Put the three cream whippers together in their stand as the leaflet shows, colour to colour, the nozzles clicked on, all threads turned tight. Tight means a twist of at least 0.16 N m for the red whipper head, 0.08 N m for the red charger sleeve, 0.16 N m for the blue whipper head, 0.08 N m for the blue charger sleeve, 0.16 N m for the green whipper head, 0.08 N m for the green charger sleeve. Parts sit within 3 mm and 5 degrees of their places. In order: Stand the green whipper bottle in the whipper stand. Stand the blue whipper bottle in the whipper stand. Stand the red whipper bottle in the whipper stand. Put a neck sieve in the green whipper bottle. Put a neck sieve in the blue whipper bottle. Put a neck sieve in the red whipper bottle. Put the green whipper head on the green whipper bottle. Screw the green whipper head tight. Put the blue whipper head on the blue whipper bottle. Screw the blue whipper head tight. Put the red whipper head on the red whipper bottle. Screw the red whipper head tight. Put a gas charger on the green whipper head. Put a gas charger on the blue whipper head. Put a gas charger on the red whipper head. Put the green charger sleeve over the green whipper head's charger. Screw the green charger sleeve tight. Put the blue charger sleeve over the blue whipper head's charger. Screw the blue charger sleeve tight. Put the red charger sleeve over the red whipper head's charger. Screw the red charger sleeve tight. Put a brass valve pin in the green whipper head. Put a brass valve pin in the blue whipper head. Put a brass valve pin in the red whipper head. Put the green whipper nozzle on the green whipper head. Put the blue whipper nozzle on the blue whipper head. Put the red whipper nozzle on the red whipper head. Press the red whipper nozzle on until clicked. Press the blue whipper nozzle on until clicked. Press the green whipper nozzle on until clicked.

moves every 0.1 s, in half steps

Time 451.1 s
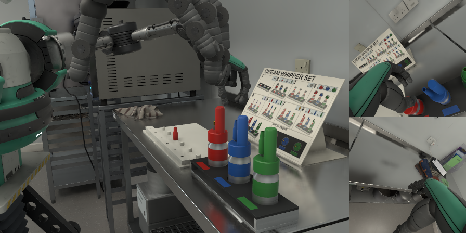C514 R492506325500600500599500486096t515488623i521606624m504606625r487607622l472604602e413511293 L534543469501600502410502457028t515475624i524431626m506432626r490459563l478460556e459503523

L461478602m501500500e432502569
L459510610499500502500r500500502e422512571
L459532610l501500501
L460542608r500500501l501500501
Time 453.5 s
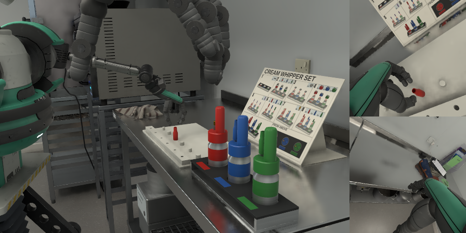C514 R492506326500600500599500486096t515488623i521606624m504606625r487607622l472604602e413512293 L496586570499600499410499457028t515475624i524432626m507432626r490460566l478461559e393514549

hold
L501516498
L502532497
L501544498
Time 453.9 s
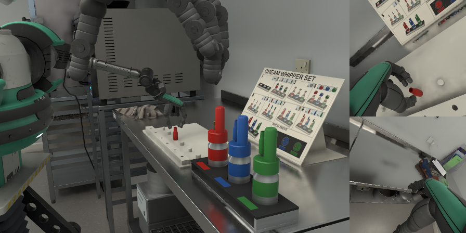C514 R492505326500600500599500486096t515488623i521606624m504606625r487607622l472604602e413512293 L496590569499600499410499457028t515475624i524432626m507432626r490460566l478461559e394514550

L500544500
L500540500
L498534499
L500520500501500498500
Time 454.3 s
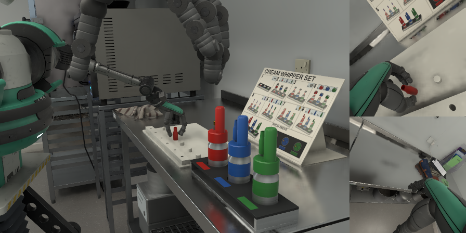C514 R492505326500600500599500486096t515488623i521606624m504606625r487607622l472604602e413512293 L496598569499600499410499457028t515475624i524432626m507432626r490460566l478461559e396515550

hold
hold
hold
Lt500495500i500506500m500506500
hold
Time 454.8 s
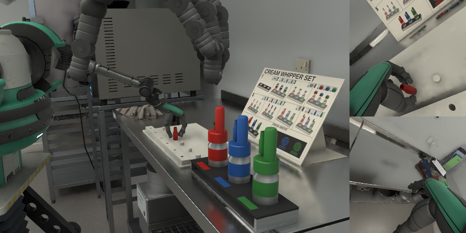C514 R492505326500600500599500486096t515488623i521606624m504606625r487607622l472604602e413512293 L496598569500600500410500457023t515473624i524434626m507434626r490460566l478461559e397515550

Lt500495500i500506500m500506500
Lt500495500i500506500m500506500
Lt500496500i500506500m500506500
Lt500500499i500506500m500501500
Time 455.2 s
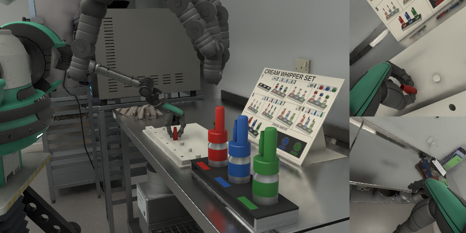C514 R492505326500600500599500486096t515488623i521606624m504606625r487607622l472604602e413512293 L496598569500600500410500457014t515470625i524441626m507440626r490460566l478461559e397515550

Lt500494498i500503499m499504498
L500496500t502483495i499507497m499508496r500500498l501499498
L499474497t503474491i498510495m499512494r500500497
L504446489t502480494i498508497m500510496l501499497
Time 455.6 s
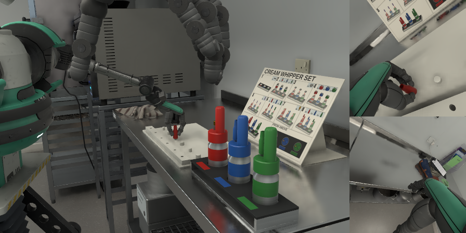C514 R492505326500600500599500486096t515488623i521606624m504606625r487607622l472604602e413512293 L496595569500600500410500457011t515467624i524442625m506441626r490460564l479460558e396515550

L514428462i498509497r500500497
L525424434r500500497l500500498
L533430413t502480493i498510496m499511495l500500498
L536440406t502478492i497511496m499513494r500500497l500500498
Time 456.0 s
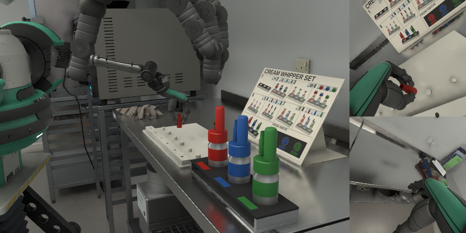C514 R492505326500600500599500486096t515488623i521606624m504606625r487607622l472604602e413512293 L501581555500600500410500457011t515467624i524442625m506440626r490460561l479460555e395514550

L539448401t503475490i497512495m499514493l500499498
L540452399t503474489i497512495r500499497l500499498
L539454398l500499498
L539454398r500499498l500499498
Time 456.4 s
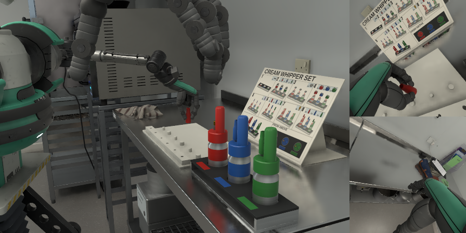C514 R492505326500600500599500486096t515488623i521606624m504606625r487607622l472604602e413512293 L509571535500600500410500457010t515467624i524442625m506441626r490459558l478459552e403514550

L539452398e571492496
L539452398e575486493
L540452399500502500500t502475490r499499499e580482487
L538458400e586484481
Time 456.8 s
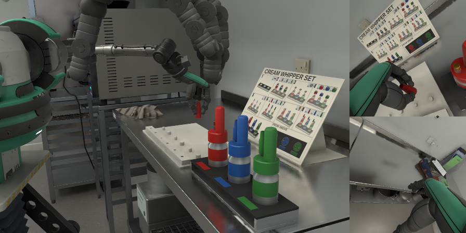C514 R492506326500600500599500486096t515488623i521606624m504606625r487607622l472604602e412511293 L517562515499600500410500457010t515467624i524442625m506441626r490458557l478458551e418512549

L539454398
L539456401
L535462408
L530476421
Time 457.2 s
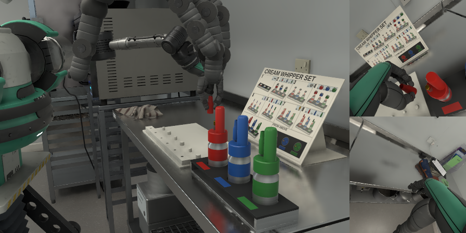C514 R492506326500600500599500486096t515488623i521606624m504606625r487607622l472604602e412511293 L524554496499600500409499457010t515467624i524442625m506441626r490458556l478458551e435509543

L519498446
L509520471
L503520490
L501510498
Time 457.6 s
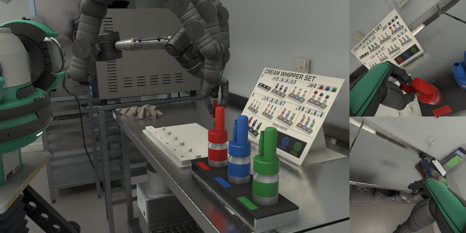C514 R492506326500600500599500486096t515488623i521606624m504606625r487607622l472604602e412511293 L526556490499600500409500457010t515467624i524442625m506441626r490458556l478458551e442509539

hold
hold
hold
L500502500
L500506500501500498500
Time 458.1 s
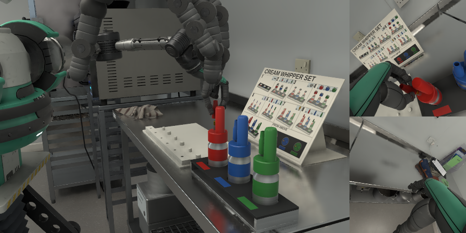C514 R492506326500600500599500486096t515488623i521606624m504606625r487607622l472604602e412511293 L526557490499600500409500458010t515467624i524442625m506441626r490458556l478458551e442509539

L501510498
L499512497503500499500
L498512499
L500512500
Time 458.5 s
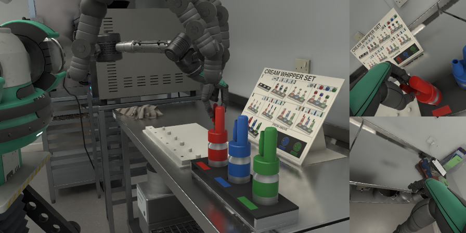C514 R492506326500600500599500486096t515488623i521606624m504606625r487607622l472604602e412511293 L526559490500600502409501458010t515467624i524442625m506441626r490458556l478458551e442510539

L500512500
L500512500
L500512500e500496500
L500510500
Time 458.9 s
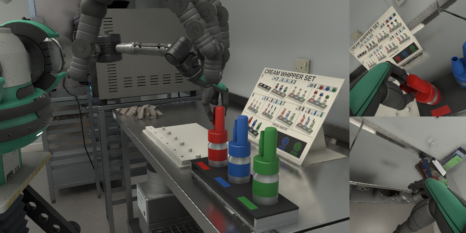C514 R492506326500600500599500486096t515488623i521606624m504606625r487607622l472604602e412511293 L526562490500600501409501458010t515467624i524442625m506441626r490458556l478458551e442511539

L500510500
L500512500
L499512502
L499514502
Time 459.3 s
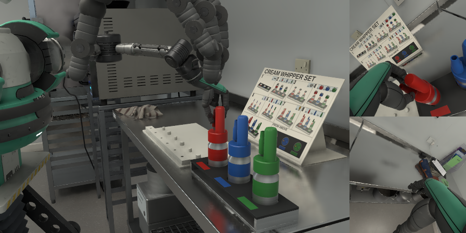C514 R492505326500600500599500486096t515488623i521606624m504606625r487607622l472604602e412511293 L526563490501600502409501458010t515467624i524442625m506441626r490458556l478458551e442511539

L499518502500500500500t501475490i497513495m499514493r500499499
L500522500
L500518500
hold
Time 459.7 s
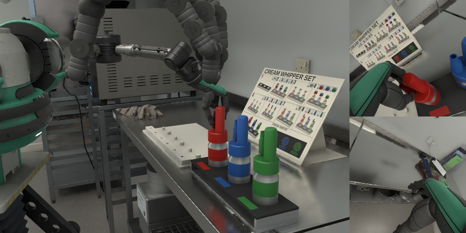C514 R491505326500600500599500486096t515488623i521606624m504606625r487607622l472604602e412511293 L526564489501600502409502458010t515467624i523442625m505441625r490457556l478458551e442511539

hold
L501500503
hold
L502502501500500500500
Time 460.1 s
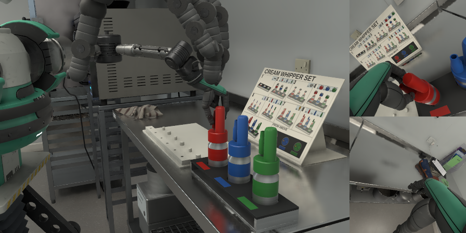C514 R492506326500600500599500486096t515488623i521606624m504606625r487607622l472604602e412511293 L526564490501600502409501458010t515467624i523442625m505441625r490457556l478458551e442511539

hold
hold
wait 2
L499504502t500486496i499507498m501508497
L499502502499502502500t500499500i500501500m500501500
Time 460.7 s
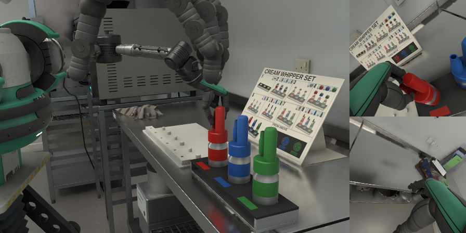C514 R492505326500600500599500486096t515488623i521606624m504606625r487607622l472604602e412511293 L526564490501600502409502458010t515467624i523442625m505441625r490457556l478458551e442511539

Lt500501500i500499500m500499500
L499504502500500500500t500501500i500499500m499499500
Lt500501499i499498499m500498499
L499498502t500502500i499497500m500497500
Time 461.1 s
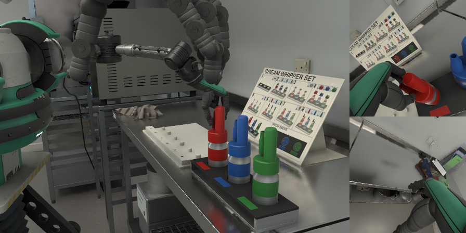C514 R492506326500600500599500486096t515488623i521606624m504606625r487607622l472604602e412511293 L526564490501600501409501458015t515469624i523440626m505439626r490457556l478458551e442511539

L500470500t500507500i500491500m500492500r500502502l500501501
L500438500i500491500m501493500r500502506l500500503
L497416501501504498500t500504500i501495500m501496500r500500505l500501504
L495414502501510494500r500501503
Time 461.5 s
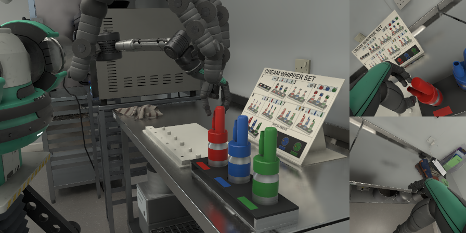C514 R492505326500600500599500486096t515488623i521606624m504606625r487607622l472604602e413511293 L526555490501600502409502459029t514476624i523431625m506432625r490459560l478459554e441509539

L495436502502520488500r500500502l501503504
L492464502505528482500r500500502l501502503
L493488505507532479500r500500502l501501503
L493498505505532478500r500500502
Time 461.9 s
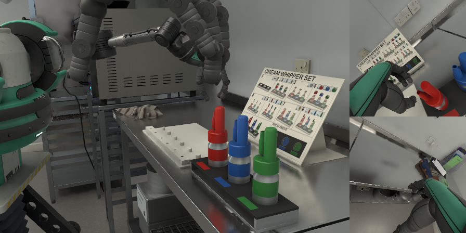C514 R492506326500600500599500486096t515488623i521606624m504606625r487607622l472604602e412511293 L525546490513599504404513475029t514475624i524431626m506432625r490459563l478461558e434508543

L491502504503526483500r500500502l500500502
L492502502502518488500r500500502
L497500501501510494500
hold
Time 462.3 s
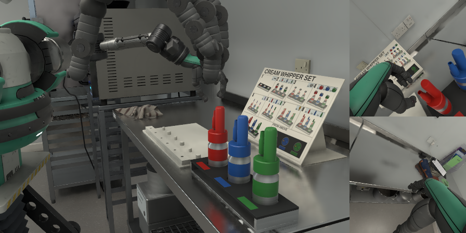C514 R492505326500600500599500486096t515488623i521606624m504606625r487607622l472604602e412511293 L524546491522597503403523489029t514475624i524431626m506432625r490459565l478461560e427510546

L500500500
hold
hold
Lt505498501i500496500m501499500
Lt528485498i502477500m501488503r500501507l501500501
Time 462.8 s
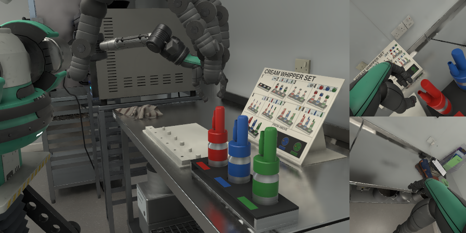C514 R492505326500600500599500486096t515488623i521606624m504606625r487607622l472604602e413511293 L524546491522597503403522489029t515475624i524431626m506432625r490459565l478461560e427510546

Lt547466486i503453493m500465503r499494532l500500514
Lt547448469i503436476m499435491r494453554l493477540
Lt522440457i501451474m498434479r493408534l482436537
Lt495449460i500475482m498456479r494407503l481422514
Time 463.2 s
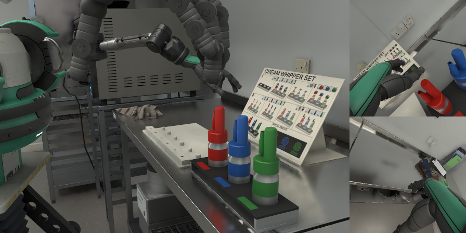C514 R492505326500600500599500486096t515488623i521606624m504606625r487607622l472604602e412511293 L524546491522597503403522489042t571426597i527367608m506370621r486418621l473441600e427510546

Lt486470477i499493493r497443482l485441490
Lt490491494i498502502m499497497l496480490
Lt497506506i494521517m499522513r500505504l499496496
Lt495521513i490554527m499569514r502548517l501516509
